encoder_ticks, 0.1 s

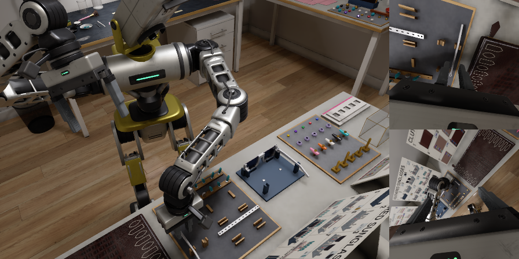R joints 123 41 -72 95 -75 104 -93, 431 -152 433, 40 19 -90, -36 -87 -34, 110. L joints 89 -2 -95 52 92 -86 70, 532 -29 78, 0 0 -100, 28 -96 0, 23. Torso joints 343. Base. Camera 935 -95 799, -72 21 -66, 32 94 -5
3446,2510,1226,3126,1196,3226,986,110,3058,2024,971,2636,3094,1073,2846,23,343,0,0,2048

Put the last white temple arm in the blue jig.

3446,2510,1226,3126,1196,3226,986,110,3047,2024,969,2636,3087,1083,2847,23,343,0,0,2048
